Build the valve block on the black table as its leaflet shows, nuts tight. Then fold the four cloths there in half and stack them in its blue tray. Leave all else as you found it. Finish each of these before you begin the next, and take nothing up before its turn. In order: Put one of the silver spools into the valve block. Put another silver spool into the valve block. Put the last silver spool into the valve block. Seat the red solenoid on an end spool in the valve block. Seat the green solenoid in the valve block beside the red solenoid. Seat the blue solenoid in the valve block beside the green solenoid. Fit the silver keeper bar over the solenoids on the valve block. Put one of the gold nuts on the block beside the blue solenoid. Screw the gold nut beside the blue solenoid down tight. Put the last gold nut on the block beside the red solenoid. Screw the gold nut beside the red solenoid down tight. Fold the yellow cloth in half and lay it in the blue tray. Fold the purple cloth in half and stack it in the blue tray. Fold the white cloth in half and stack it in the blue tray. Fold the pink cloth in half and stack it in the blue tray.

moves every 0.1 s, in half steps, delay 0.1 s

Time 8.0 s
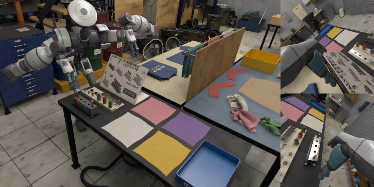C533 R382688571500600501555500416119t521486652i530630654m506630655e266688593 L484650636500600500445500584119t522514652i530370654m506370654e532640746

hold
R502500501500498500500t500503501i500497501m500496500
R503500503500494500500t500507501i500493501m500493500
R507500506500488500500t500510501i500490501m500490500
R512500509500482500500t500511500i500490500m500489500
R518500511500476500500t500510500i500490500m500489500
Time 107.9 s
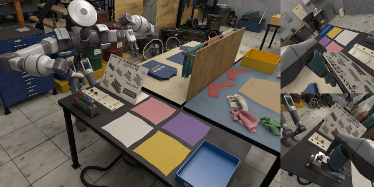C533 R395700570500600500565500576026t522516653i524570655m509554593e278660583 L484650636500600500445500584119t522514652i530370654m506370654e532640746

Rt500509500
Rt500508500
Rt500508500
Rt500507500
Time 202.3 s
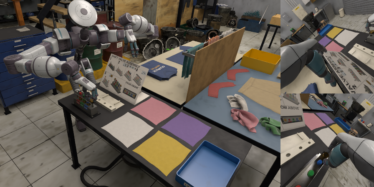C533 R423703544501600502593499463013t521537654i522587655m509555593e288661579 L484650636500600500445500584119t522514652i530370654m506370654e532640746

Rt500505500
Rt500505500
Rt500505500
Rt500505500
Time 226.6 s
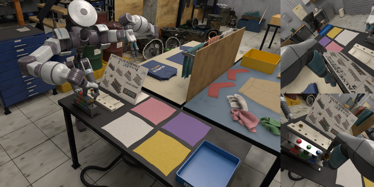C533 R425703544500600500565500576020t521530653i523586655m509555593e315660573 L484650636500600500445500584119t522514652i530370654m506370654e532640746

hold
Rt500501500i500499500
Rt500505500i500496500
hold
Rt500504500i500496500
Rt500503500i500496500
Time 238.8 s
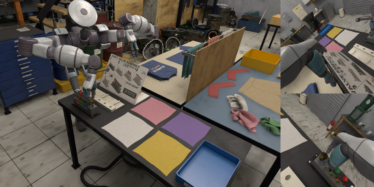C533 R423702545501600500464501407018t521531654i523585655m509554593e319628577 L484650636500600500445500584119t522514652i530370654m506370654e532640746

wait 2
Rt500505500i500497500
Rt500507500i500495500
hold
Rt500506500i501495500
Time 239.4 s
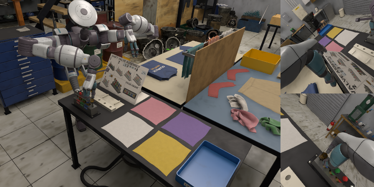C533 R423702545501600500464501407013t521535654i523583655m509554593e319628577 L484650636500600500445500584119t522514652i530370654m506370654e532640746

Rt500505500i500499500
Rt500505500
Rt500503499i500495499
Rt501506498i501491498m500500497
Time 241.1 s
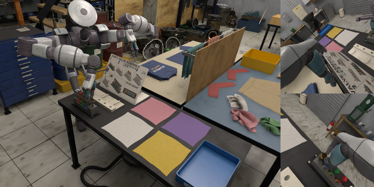C533 R422702545501600500464501407001t520544652i524577655m509554580e318628577 L483650636500600500445500584119t522514652i530370654m506370654e532640746

hold
Rm500499504
hold
R502502501500506500500
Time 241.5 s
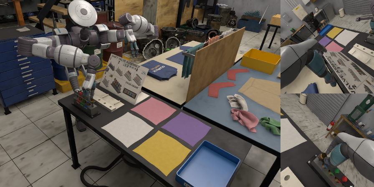C533 R422702545501600500464501407002t520544652i524578655m509554583e318627577 L483650636500600500445500584119t522514652i530370654m506370654e532640746

R500500500500516500500m500500501
R500500500500522500500
R502500501500522500500
R502502501500522500500i500496499
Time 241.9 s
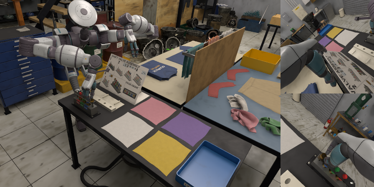C533 R422701545501600500455501411000t520544652i524576655m509554584e320628577 L484650636500600500445500584119t522514652i530370654m506370654e532640746

R500500500500524500500
R499500498500524500500
R501500498499524502500
R501502498499524502500t501502500
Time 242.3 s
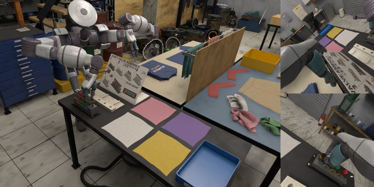C533 R422701545502600500441501419000t521545652i524573654m509554584e324628577 L484650636500600500445500584119t522514652i530370654m506370654e532640746

R500500500500524500500i500498500
R500500500500524500500
R500502500500524500500t501503499i500497499
R500502500499524502500t501504499i500497499m500501499
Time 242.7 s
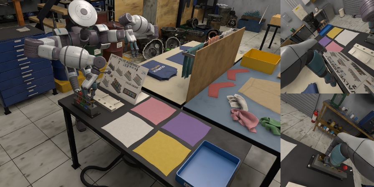C533 R422701546502600500428501430000t521547652i524572654m509554584e328629576 L483650636500600500445500584119t522514652i530370654m506370654e532640746

R501502498499522502500t501502500i500499500
R501502498499522502500
R500500500500524500500t502502500i500499500
R500500500500524500500t502503499i500498499m500500499
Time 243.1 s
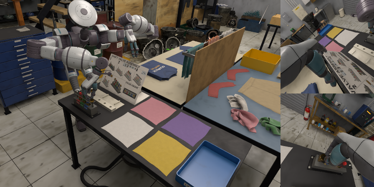C533 R422701546501600499418500442000t520548652i524570654m509555583e332631576 L484650636500600500445500584119t522514652i530370654m506370654e532640746

R501500498500524500500t502504499i500497499m500500498
R501502498500524500500t503505499i501497499m500500498
R500500500499524502500t503505499i500497499m500500497
R500500500499524502500
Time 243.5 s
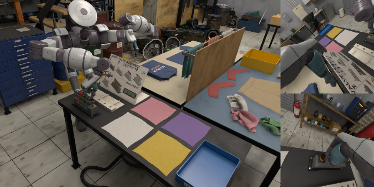C533 R422701546501600500410501457000t519549651i525567653m509555581e336632576 L484650636500600500445500584119t522514652i530370654m506370654e532640746

R501500498500524500500
R501500498500524500500
R499500498498522499500m500501499
R500500500500492500500
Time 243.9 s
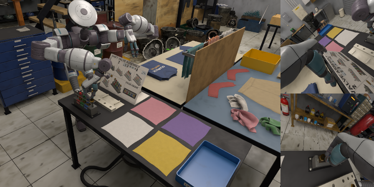C533 R422701547501600499404501472000t518549651i525567652m509555579e339633576 L483650636500600500445500584119t522514652i530370654m506370654e532640746

Rt504504499
R499500498
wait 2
R500500500t503502499i500501500m500499501
Rt502495500i499507501m500500502
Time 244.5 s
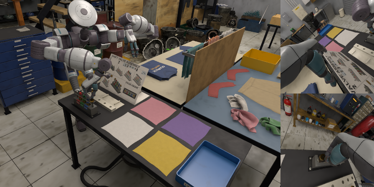C533 R422701547501600500406501467000t519550651i525567652m509556579e339632576 L484650636500600500445500584119t522514652i530370654m506370654e532640746

Rt502485502i498515502m499499507
Rt502482502i498516502m499499508
Rt501483502
Rt500492501
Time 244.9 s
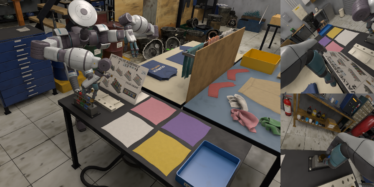C533 R422701547501600500406501467013t522535653i523582655m508555586e338632577 L483650636500600500445500584119t522514652i530370654m506370654e532640746

Rt500498500m500500503
hold
Rm500500503
Rm500500503
hold
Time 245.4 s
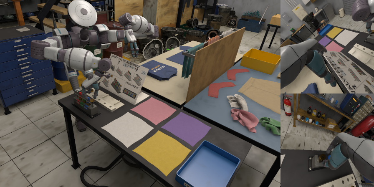C533 R422701547501600500406501467019t522531653i523585655m508555590e339632577 L484650636500600500445500584119t522514652i530370654m506370654e532640746

Rm500500502
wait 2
R501500498500488500500
R502500499500464500500
R503500497500444500500
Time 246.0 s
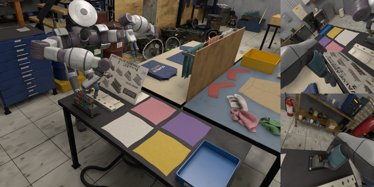C533 R423701546501600500408501462019t522531653i523585655m508554593e338632577 L484650636500600500445500584119t522514652i530370654m506370654e532640746

R502500499500434500500
R501500498500434500500
R502500501500434500500
R502500501501434498500
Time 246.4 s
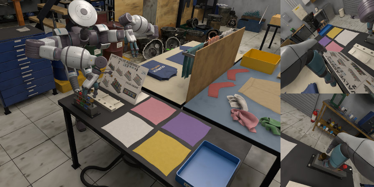C533 R423701546500600501433500425019t522531653i523585655m508554593e330630576 L483650636500600500445500584119t522514652i530370654m506370654e532640746

R500500500501432498500
R498500499501434498500
R498500499501446498500
R501500498501470498500
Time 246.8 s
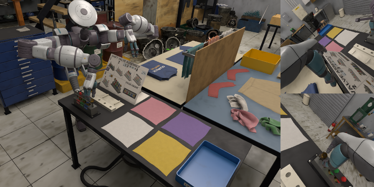C533 R423701546499600501474501404019t522531653i523585655m508554593e318631576 L483650636500600500445500584119t522514652i530370654m506370654e532640746

hold
hold
hold
hold
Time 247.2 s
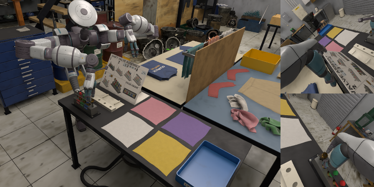C533 R424701546500600501482501402019t522531653i523585655m508554593e314632576 L484650636500600500445500584119t522514652i530370654m506370654e532640746

hold
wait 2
Rt500503500i500497500
Rt499505500i500495500
hold
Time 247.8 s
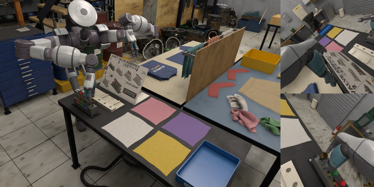C533 R423701546500600501481501402018t522531653i523585655m508554593e314632576 L484650636500600500445500584119t522514652i530370654m506370654e532640746

Rt500504500i499500500
Rt500504500i500501500
Rt500504500
Rt500504500
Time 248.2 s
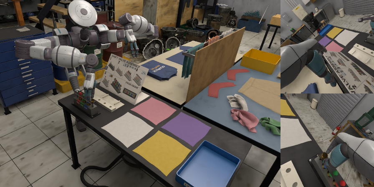C533 R423701546500600501481501402011t521537653i523583655m508554593e314632576 L484650636500600500445500584119t522514652i530370654m506370654e532640746

Rt500504500
Rt500504500
Rt500504500
Rt500504500
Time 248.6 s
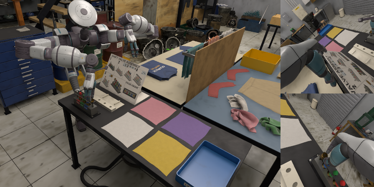C533 R423701546500600501481501402007t521542653i523583655m508554593e314632576 L484650636500600500445500584119t522514652i530370654m506370654e532640746

Rt500504500
Rt500504500
Rt500504500
Rt500504500
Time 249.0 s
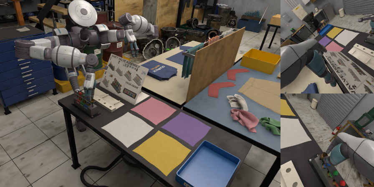C533 R423701546500600501481501402002t522546653i523583655m508554593e314632576 L484650636500600500445500584119t522514652i530370654m506370654e532640746

Rt500504500
Rt500502499i500496499
Rt501504498i501493499m500500497
Rt500505498i501492499m500499496
hold
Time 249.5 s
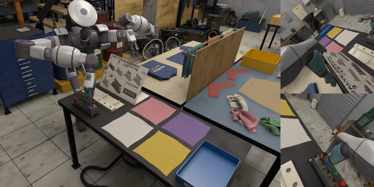C533 R423701546500600501481501402000t522551652i523580655m508554591e314632576 L484650636500600500445500584119t522514652i530370654m506370654e532640746

Rt500504499i501494499m500500496
Rt501504499i501494498m500500496
R500502500t501504499i501494498
Rt501505498i501494498m500501497
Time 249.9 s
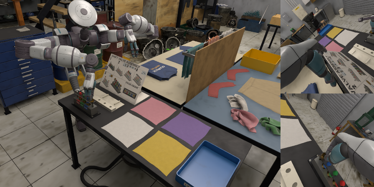C533 R423701546500600501481501402000t522554652i524576654m509554586e314632576 L483650636500600500445500584119t522514652i530370654m506370654e532640746

Rt501506498i501493498m500501498
Rt501507498
R500500500t501508497i501492498
Rt501509497i501491498
Rt501509496i501490497m500500499
Rt502510496i502489496
Rt502511496i502488496m500500499
Rt502512495i502487496m500500499
Rt502513495m500500498
R500500500500508500500t502514494i502486495
R500500500500516500500t502515494i502485495m500500498
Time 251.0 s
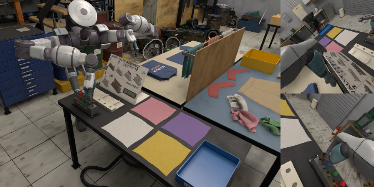C533 R423701545500600501481501402000t521554652i524575654m509555582e314632576 L484650636500600500445500584119t522514652i530370654m506370654e532640746

R500500500500522500500i503484494
R499500502500524500500t504517493i503483494
R500500500500524500500t504515494i503485495m500501499
R502500501500522500500t504518493i502483494m500501498
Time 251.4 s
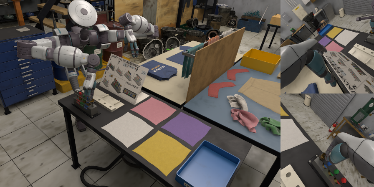C533 R423701545501600501468501405000t520554652i524575654m509555580e317632576 L484650636500600500445500584119t522514652i530370654m506370654e532640746

R500500500500522500500
R499500502499524502500
R500500500499524502500
R502500499500524500500
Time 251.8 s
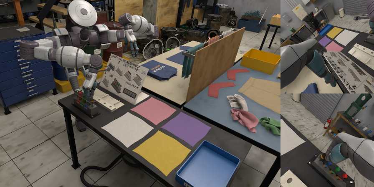C533 R423701545501600500454501411000t518555651i524573654m509556579e322633576 L484650636500600500445500584119t522514652i530370654m506370654e532640746

R502500499502524501500
R502500499502524501500
R502500501500522500500
R500500500500522500500
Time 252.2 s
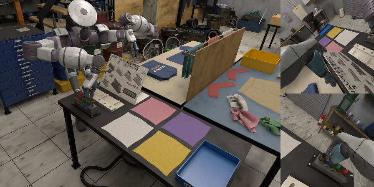C533 R423701545501600501440501420000t516555651i524573653m509556578e326634575 L483650636500600500445500584119t522514652i530370654m506370654e532640746

R500500500500524500500
R502500499500524500500
R500500500499524502500
R500500500500522500500
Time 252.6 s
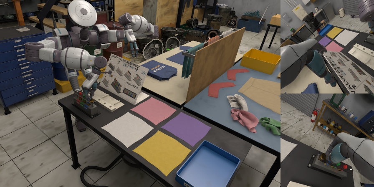C533 R423701546501600501427501431000t516557651i524571653m509556578e330635575 L483650636500600500445500584119t522514652i530370654m506370654e532640746

R501500498500522500500t507514494
R500500500500522500500
R500500500500524500500t505495502i499505502m500498514
R500500500500524500500t506503499i501497499m500498512
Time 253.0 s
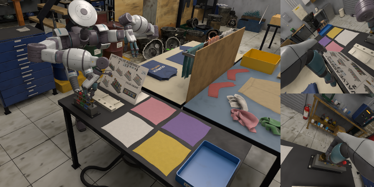C533 R423701546501600501418501443000t516558650i525570653m509556578e333637575 L483650636500600500445500584119t522514652i530370654m506370654e532640746

R501500498500524500500t506512496i502488496m500500505
R500500500500492500500t507518493i503483493m500500496
Ri502485494m500500496
Rm500500496
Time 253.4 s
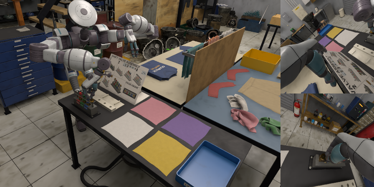C533 R423701546501600501412501452000t517557651i525569653m509554587e336636575 L484650636500600500445500584119t522514652i530370654m506370654e532640746

Rm500500496
hold
Rt506513495i502488496m500500499
Rt505497500i500499499m500500503
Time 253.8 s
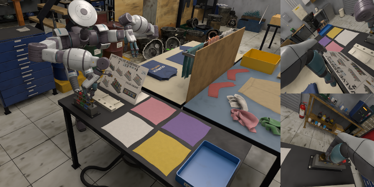C533 R423701546501600501415501448000t517557651i525569653m509554582e334636575 L484650636500600500445500584119t522514652i530370654m506370654e532640746

Rt504479503i498511502m500500505
Rt505478503i498516502
Rt503478502i498514502m500498505
Rt501489500m500499505
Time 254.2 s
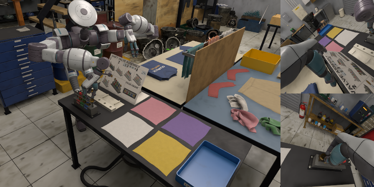C533 R423701546501600501415501448004t521542653i523578654m509554586e334636575 L483650636500600500445500584119t522514652i530370654m506370654e532640746

Rt500495500
hold
Rm500501502
hold
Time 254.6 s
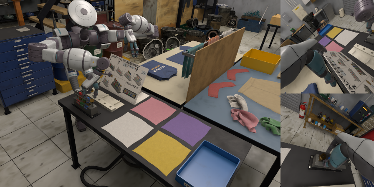C533 R423701546501600501415501448018t521531653i523585655m509553592e334636575 L484650636500600500445500584119t522514652i530370654m506370654e532640746

hold
Rm500501501
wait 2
R500500500500486500500
R502500501500462500500
R502500499500442500500
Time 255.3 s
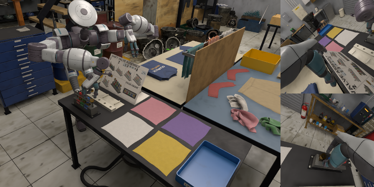C533 R423701546501600501418501442019t521531653i523585655m509554593e334635575 L484650636500600500445500584119t522514652i530370654m506370654e532640746

R502498501500434500500
R502498501500432500500
R501500502501434498500
R502502501501434498500
